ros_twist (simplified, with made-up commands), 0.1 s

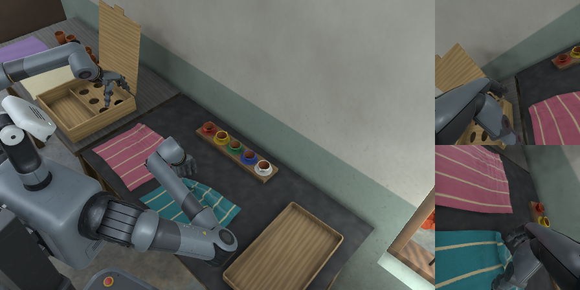R 455 -162 855, -18 -30 -94, 90 34 -28, 79, tips 17 -1 124, 28 94 125, 6 95 125, -17 95 121. L 578 210 1037, 0 0 -100, -100 0 0, 96, tips 17 13 122, 29 -106 123, 6 -107 125, -18 -107 121. Base. Camera -239 -650 1945, 61 31 -73, 45 -89 0

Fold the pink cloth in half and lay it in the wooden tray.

right_twist: {linear: {x: -0.015, y: -0.016, z: -0.060}, angular: {x: 0.00, y: 0.00, z: 0.00}}
right_gripper: {position: 0.080}
right_thumb: {thumb_x: 0.000, thumb_y: 0.000, thumb_z: 0.000}
right_index: {index_x: 0.000, index_y: 0.000, index_z: 0.000}
right_middle: {middle_x: 0.000, middle_y: 0.000, middle_z: 0.000}
right_ring: {ring_x: 0.000, ring_y: 0.000, ring_z: 0.000}
left_twist: {linear: {x: 0.000, y: 0.000, z: 0.000}, angular: {x: 0.00, y: 0.00, z: 0.00}}
left_gripper: {position: 0.096}
left_thumb: {thumb_x: 0.000, thumb_y: 0.000, thumb_z: 0.000}
left_index: {index_x: 0.000, index_y: 0.000, index_z: 0.000}
left_middle: {middle_x: 0.000, middle_y: 0.000, middle_z: 0.000}
left_ring: {ring_x: 0.000, ring_y: 0.000, ring_z: 0.000}
cmd_vel: {linear: {x: 0.000, y: 0.000}, angular: {z: 0.00}}
